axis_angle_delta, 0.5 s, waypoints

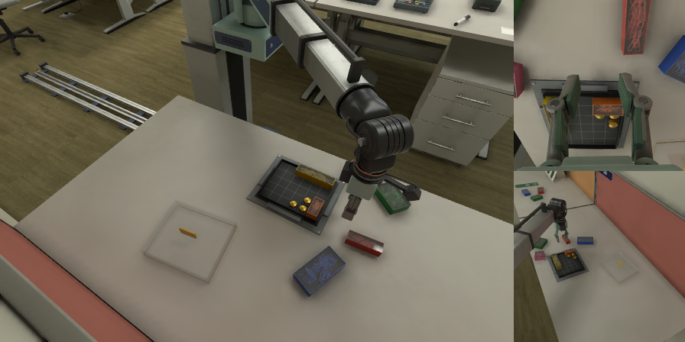R 645 -569 76, 0 0 -100, 6 -100 0, 45. Camera 642 -978 648, -34 53 -78, 86 52 -2

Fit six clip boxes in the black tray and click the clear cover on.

position: 6.1 -4.1 -1.0; rotation: -0.08 -0.39 0.92 1.0; gripper: 4.8
